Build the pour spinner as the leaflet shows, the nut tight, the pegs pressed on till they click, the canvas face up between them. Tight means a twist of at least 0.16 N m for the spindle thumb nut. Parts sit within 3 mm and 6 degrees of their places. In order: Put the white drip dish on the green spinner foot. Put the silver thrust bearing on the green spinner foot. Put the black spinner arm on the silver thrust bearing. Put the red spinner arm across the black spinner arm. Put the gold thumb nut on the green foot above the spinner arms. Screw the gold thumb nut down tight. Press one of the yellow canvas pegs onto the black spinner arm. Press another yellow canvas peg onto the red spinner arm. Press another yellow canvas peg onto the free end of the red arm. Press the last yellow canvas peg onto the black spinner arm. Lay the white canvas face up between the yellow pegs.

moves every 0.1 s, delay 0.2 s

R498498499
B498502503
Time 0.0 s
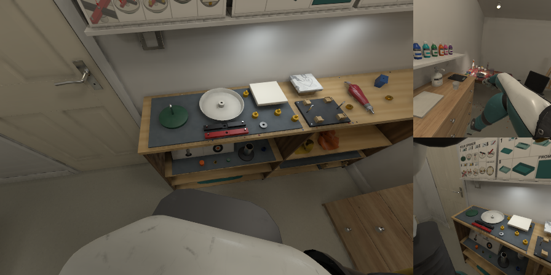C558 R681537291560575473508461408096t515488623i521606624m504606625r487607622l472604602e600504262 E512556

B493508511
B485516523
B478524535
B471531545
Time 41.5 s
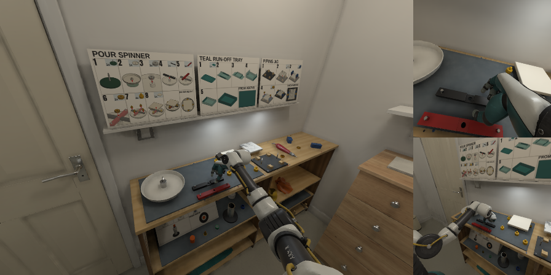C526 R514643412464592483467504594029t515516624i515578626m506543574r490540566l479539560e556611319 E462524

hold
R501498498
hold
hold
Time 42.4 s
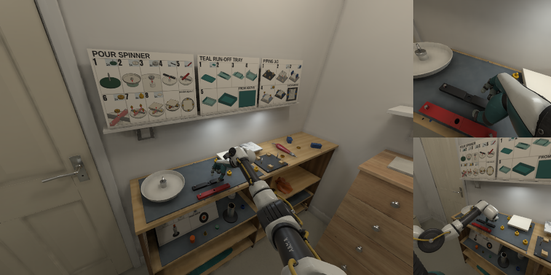C526 R515644413462590479453500588028t515517624i515577626m506543574r490540566l479539560e554606322 E462524

R494510499t500499500i499501500r500500501
R496506498501501500500t500505499i500495499m500500499r500500499l500500499
R497504497t500499500i500501500m500500501r500500501l500499500
R498502496
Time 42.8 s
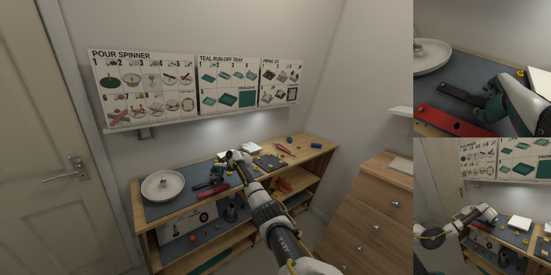C526 R512650414461590479453500588021t515521624i515571625m506543574r490540566l479540560e550607323 E462524

R498500497t500498501m500500501
hold
Rr500500499
hold
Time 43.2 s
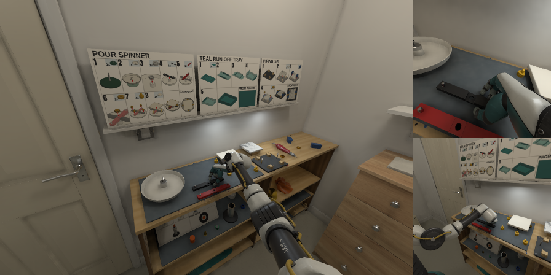C526 R511651414461590480454500589021t515522624i515572625m506543575r490540567l479539560e550609322 E462524

Rt501499500
Rt501505500i500497500
hold
Ri500496500
Rt500505500i500497500
Rt500505500i500496500
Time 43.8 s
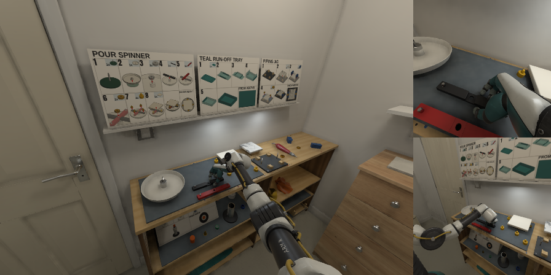C526 R511651414461590480454500589019t515523625i515571625m506543575r490540566l479539560e550608322 E462524

Rt500505500
Rt500506499i500496500
Rt500507499i500496500
hold
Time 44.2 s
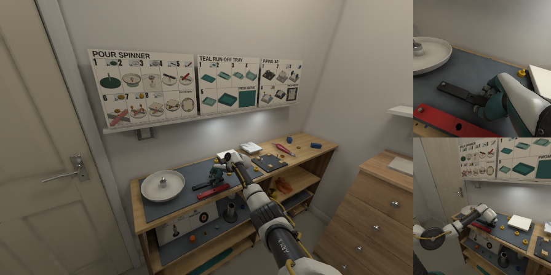C526 R511651414461590480454500589014t516526625i516567625m506543575r490540566l479539560e550608322 E462524

Ri500497499
Rt501516495i502486495m500500497r500500498l500501498
Rt502526490i504476490r500500497l501500497
R500496498t502527490m500500497r500500497l501501497
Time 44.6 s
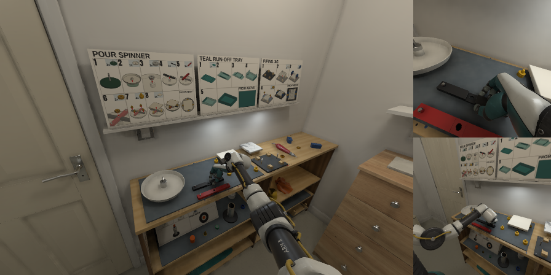C526 R511651414461590480454500589010t516529625i516565625m506543575r490540566l479539560e550608322 E462524

R500491498t501517494i502485495m500500497r500500497l501501497
R499482498500501500500t500511497i500489497m500500497r500500497
R496472497500502500500m500500497r500500497l500500498
R490462494500506501500t501512497m500500497r500500497l500500498
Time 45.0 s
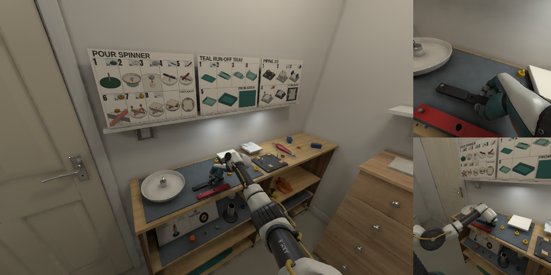C526 R511650413461590480454500589008t515531624i517564625m506543570r490540562l479540556e550609322 E462524

R482454491500511501500m500500497l500500498
R475451488500517501500t502515495i502485495m500500497r500501497l500501498
R468452486500522501500t502518494i503482494m500500497l500501498
R463459485500526501500t503521493i504480493
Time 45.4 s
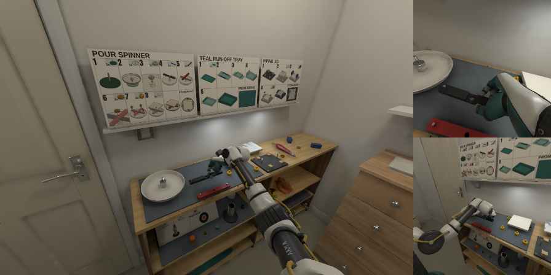C526 R507636412459590484463500593009t515530624i515564625m506544567r490540559l479540553e554609320 E462524

R461467484500529501500t503523491i504477491m500501498r499501499l500501499
R459475484500530501500t503526490i504474490
R459482484500531501500t503527489i504473489m500501499r500501499
R459489484500531501500m500501499r500502499
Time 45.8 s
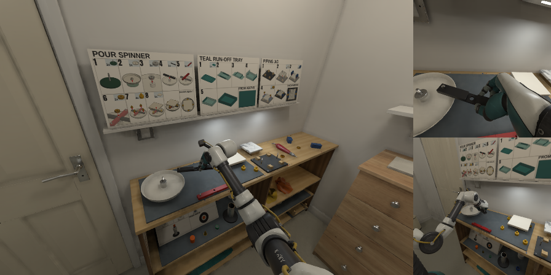C526 R491621407455589502503499600008t515531624i515564625m506544563r490541557l478542551e541618316 E462524

R460494483500531501500
R459499483500531501500
R458503483500531501500
R457507483500531501500
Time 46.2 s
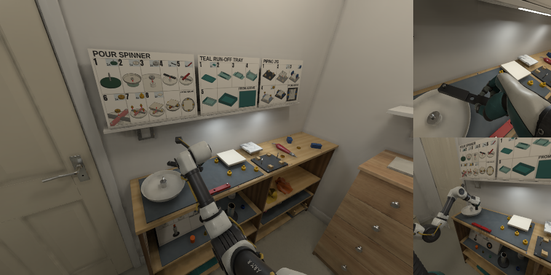C526 R478618402457588519538499592008t515531624i515564625m506545563r490543556l478542551e520622311 E462524

R456509483500530500500
R457512483500529500500
R460512485500526500500
R467511487501521501500
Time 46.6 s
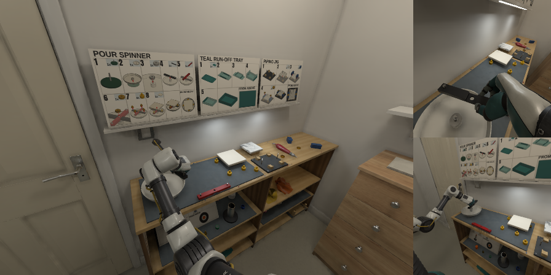C526 R463621397467588534572500570008t515531624i515564625m506545562r490543556l478542551e495620302 E462524

R475508490501516501500
R484505493500510500500
R493501496
R498499497500501500500
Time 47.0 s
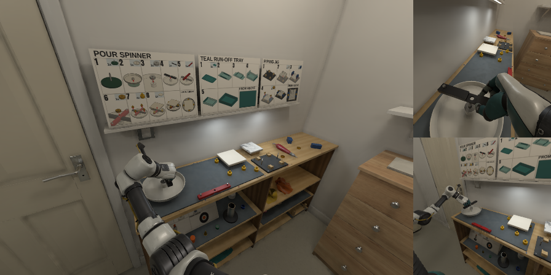C526 R452626393477587543588500548008t515531624i515564625m506545562r490543556l478542551e483612298 E462524

R500498498
hold
hold
R500499499500500502500
R500501500501500503500
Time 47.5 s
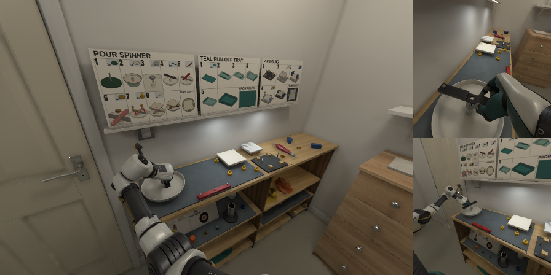C526 R450626393478587543589500546008t515531624i515564625m506545562r490543556l478542551e481611298 E462524

R500502500501500504500
R499502500501500503500
R499500499501500502500
R500500499
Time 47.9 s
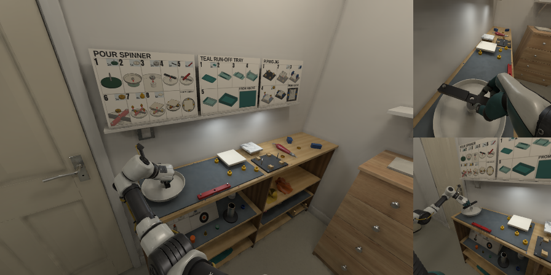C526 R450627393474586544589503546008t515531624i515564625m506545562r490543556l478542551e482612297 E462524

R500501498
R500503499
R500504498
R500504499
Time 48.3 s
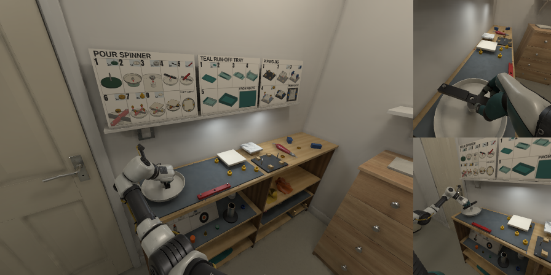C526 R450629393473586544589504546008t515531624i515564625m506545562r490543556l478542551e482612297 E462524

R500504499
R500504499
R501505498
R501504498
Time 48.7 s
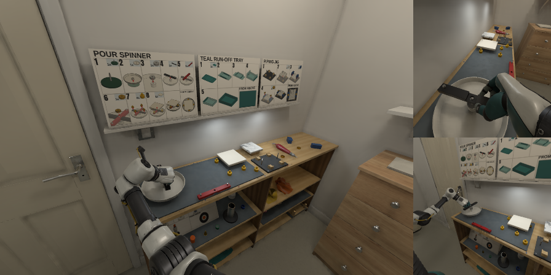C526 R450631394473586544589504546008t515531624i515564625m506545562r490543556l478542551e483613297 E462524

R500503499
hold
R499499498
R499499498
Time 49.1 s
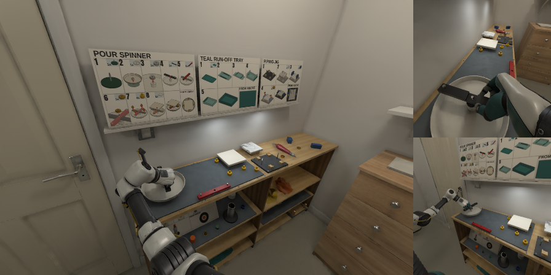C526 R450633394473586544589504546008t515531624i515564625m506545562r490543556l478542551e483614297 E462524

R500500498
hold
R500500499
R499499500
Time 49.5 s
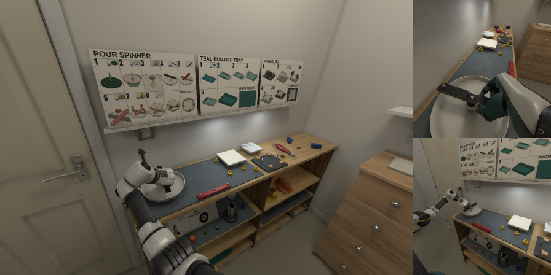C526 R450633393473586544589504546008t515532624i515564625m506545562r490543556l478542551e483614296 E462524

R499500499
R500501498
R500503498
R500503499
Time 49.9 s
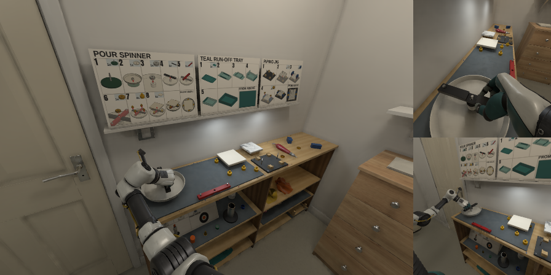C526 R450634394473586544589504546008t515532624i515564625m506545562r490543556l478542551e483614297 E462524

R500502499
R500502498
hold
hold
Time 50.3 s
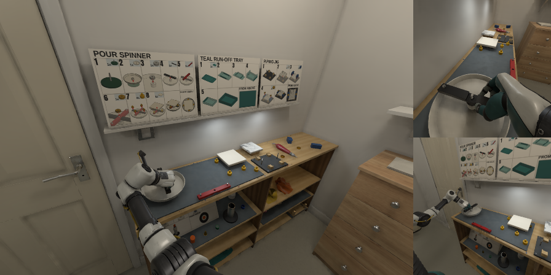C526 R450636394473586544589504546008t515532624i515564625m506545562r490543556l478542551e484615296 E462524

hold
Rt501513496i502485495
Rt499500500i500499500
Rt500498500i500502500
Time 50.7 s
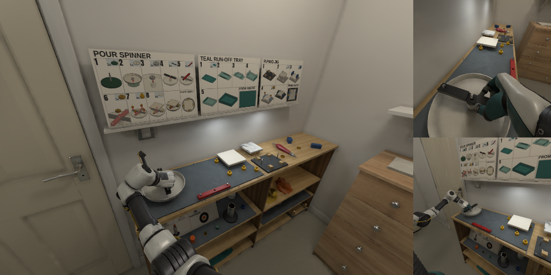C526 R450636394473586544589504546008t515531624i515564625m506545562r490543556l478542551e484615296 E462524

Rt500497500i500504500
Rt500492500i500508500m500500502r500499502l500499501
Rt500491500i500508500m500499506r500497503l500500503
Rt500494500i500504500r500499505l500499504
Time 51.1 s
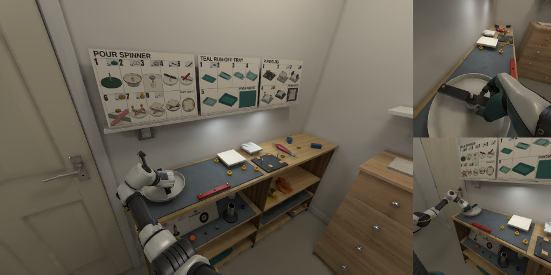C526 R450636393473586544589504546015t515527624i515569625m506545563r490543556l478542551e484615296 E462524

Rm500500506r500499503
R500496499i500499500m500500506r500500502l501498505
R500492499m500499505r500501504l501498503
R500485499r500500504l501499503
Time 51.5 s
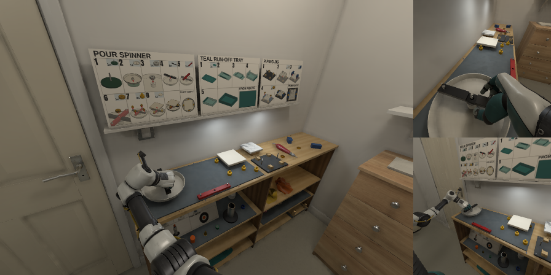C526 R450636393473586544589504546023t515521624i515573625m506544571r490541561l478540556e484615296 E462524

R501479499
R511479502496495499500m500500501l500500501
R530487506490486496500r500499501l500500501
R546496511486478493500r500499501
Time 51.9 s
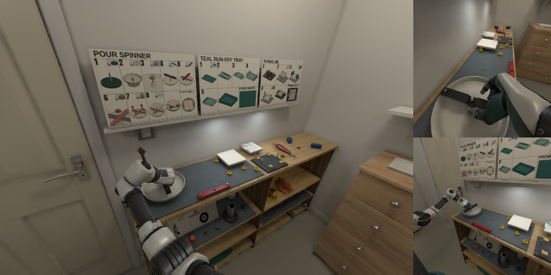C526 R451630394473586542588504548022t515521624i515573625m507543574r490541565l479539559e484613297 E462524

R552503512486474493500
R550504511488472493500r500500501
R548506510490470493500
R546506509492469493500
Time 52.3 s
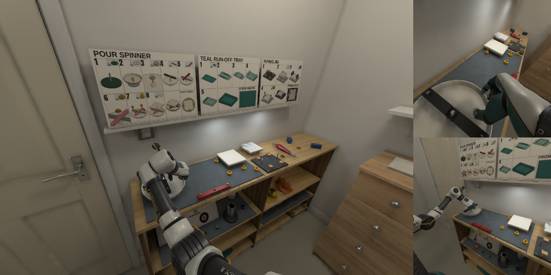C526 R469631397471594518569508572022t515521624i515573625m507543574r490540566l479539560e497618305 E462524

R545507509495469493500
R543507508498469494500
R542507508500468494500
R541507507501468493500
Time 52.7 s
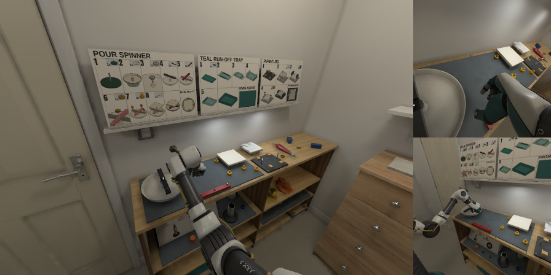C526 R485634400476597500540510591022t515521624i515573625m507543574r490540566l479539560e512621310 E462524

R541507507502469493500
R539508506504470493500
R540509506505469493500
R538509505505471494500
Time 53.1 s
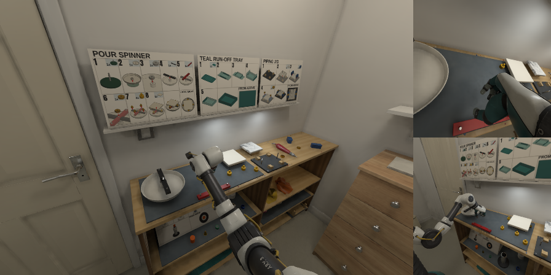C526 R501638403486599493500507600022t515521624i515573625m507543574r490540566l479539560e532622314 E462524

R536508505505474495500
R530507504505479496500
R523506502504484496500
R514503501503490498500
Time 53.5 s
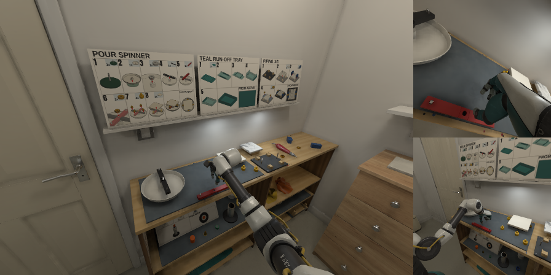C526 R515642406496600497464502593022t515521624i515573625m507543574r490540566l479539560e552618314 E462524

hold
R502499499501499500500
hold
hold
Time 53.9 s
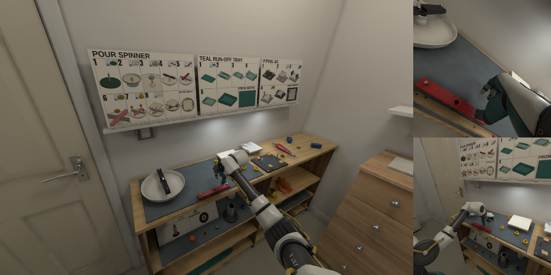C526 R520643407499600500453500588022t515521624i515573625m507543574r490540566l479539560e560615313 E462524

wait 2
R499502492
R498507485500500499500
R498511481
R497511482
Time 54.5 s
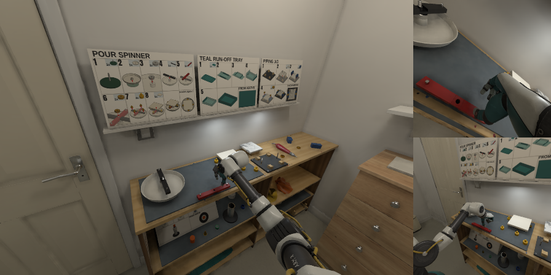C526 R520645406499600500453500588022t515521624i515573625m507543574r490540566l479539560e561616313 E462524

R496510487
R495508492
R496506495
R497503497
